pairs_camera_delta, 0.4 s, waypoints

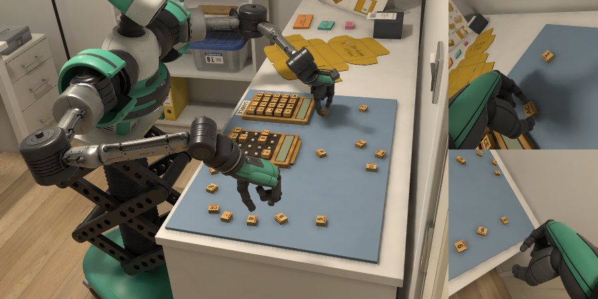R 77 111 1087, 10 83 55, 96 -23 16, 15, tips 14 26 125, 15 68 125, 7 44 74, -10 40 66, -21 39 59. L 312 -133 1631, 10 83 55, -65 47 -59, 19, tips 15 -23 124, 15 -71 126, 6 -43 74, -10 -40 66, -21 -39 60. Base. Camera 844, -9 -83 -55

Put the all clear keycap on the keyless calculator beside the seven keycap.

R: grip=-1 thumb thumb_x=+0 thumb_y=+1 thumb_z=+0 index index_x=+0 index_y=+1 index_z=+0 middle middle_x=+0 middle_y=+0 middle_z=+0 ring ring_x=+0 ring_y=+0 ring_z=-1 little little_x=+0 little_y=+0 little_z=+0 | L: position x=+1 y=+10 z=+6 grip=-8 thumb thumb_x=+0 thumb_y=-5 thumb_z=+0 index index_x=+0 index_y=+6 index_z=+0 middle middle_x=+0 middle_y=+0 middle_z=+0 little little_x=+1 little_y=+0 little_z=+0 | base forward=+0 left=+0 turn_left=+0.0
